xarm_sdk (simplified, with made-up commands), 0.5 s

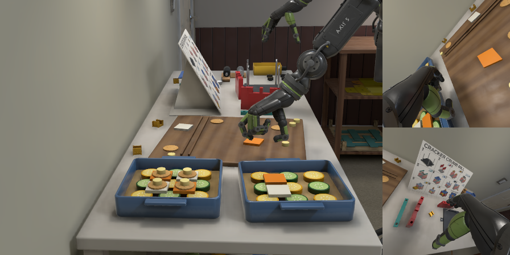R 420 71 1117, 0 0 -100, 100 0 0, 96, tips 15 -12 123, 21 106 124, 4 106 125, -13 107 122, -28 104 102. L 277 631 947, -3 16 -99, -95 -31 -2, 30, tips 15 -16 107, 16 -78 107, 6 -43 74, -10 -40 66, -22 -39 60. Base. Camera -110 1729 1367, 45 -84 -31, -88 -47 -2
right.set_servo_cartesian([420.1, 70.8, 1117.0, -180.0, 0.2, 90.0])
right.set_gripper_position(850)
right.move_thumb(15.0, -12.0, 123.1)
right.move_index(21.1, 105.6, 124.2)
right.move_middle(4.0, 106.3, 125.3)
right.move_ring(-12.5, 106.7, 121.6)
right.move_little(-28.1, 104.4, 102.2)
left.set_servo_cartesian([277.1, 631.0, 946.6, -178.6, 8.9, -71.8])
left.set_gripper_position(268)
left.move_thumb(15.5, -15.6, 107.0)
left.move_index(15.9, -78.5, 107.3)
left.move_middle(6.4, -43.3, 73.9)
left.move_ring(-9.9, -39.9, 66.2)
left.move_little(-21.6, -39.1, 59.5)
base.move(0.0, 0.0, 0.0)

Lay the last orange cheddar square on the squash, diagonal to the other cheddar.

right.set_servo_cartesian([420.3, 70.7, 1116.9, -180.0, 0.0, 90.0])
right.move_thumb(14.9, -12.0, 123.1)
left.set_servo_cartesian([334.7, 531.8, 940.0, -178.3, 1.6, -83.0])
left.set_gripper_position(265)
left.move_thumb(15.2, -15.9, 106.4)
left.move_index(15.8, -78.3, 107.2)
left.move_middle(6.4, -43.3, 73.7)
left.move_ring(-9.9, -40.0, 66.4)
left.move_little(-21.4, -39.1, 59.5)
